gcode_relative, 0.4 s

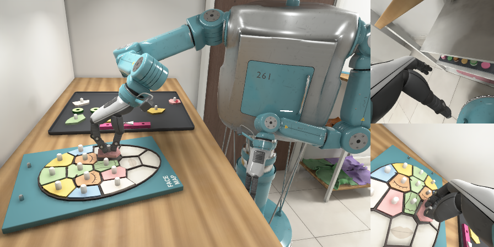R 510 -394 852, 0 0 -100, 36 -93 0, 4, tips 16 36 125, 24 55 126, 6 55 125. L 267 -21 654, -14 0 -99, -99 0 14, 96, tips 15 12 123, 21 -106 124, 4 -106 125. Base. Camera 975 -53 1181, -87 -26 -42, -31 95 6

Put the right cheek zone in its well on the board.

T1 G91 G1 X-0.1 Y1.4 Z-1.9 A0.0 B0.0 C4.4 S0.6
